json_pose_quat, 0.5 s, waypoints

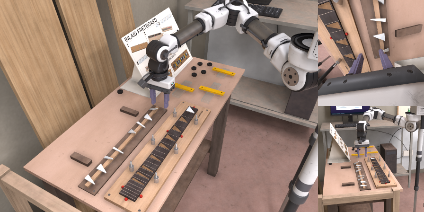R 679 181 86, -1 -1 -100, 100 9 -1, 46. Base. Camera 175 887 753, 46 -64 -62, -82 -57 -2
{"arm": {"position": [0.679, 0.181, 0.086], "rotation": [0.003, -0.674, -0.739, 0.006], "gripper": 0.046}, "base": [0.000, 0.000, 0.000]}

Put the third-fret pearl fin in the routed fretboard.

{"arm": {"position": [0.713, 0.215, 0.042], "rotation": [0.001, -0.674, -0.739, 0.003]}}
